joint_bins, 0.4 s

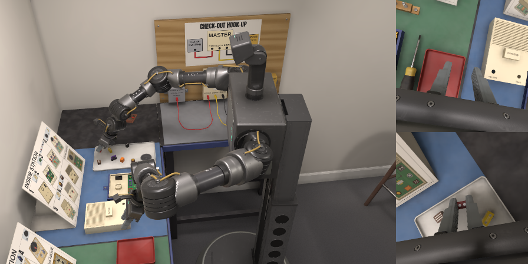R joints 83 17 -115 57 -45 -18 -36, 756 -255 55, 53 -12 -84, -22 -98 0, 15. L joints 103 39 -119 120 -64 -29 -6, 547 283 154, 47 6 -88, 13 -99 0, 36. Torso joints 830. Base. Camera 276 1252 1382, -1 -78 -63, -100 1 0

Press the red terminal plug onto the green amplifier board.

142 129 133 183 107 106 156 0 128 128 128 127 129 128 127 83 128 128 128 128
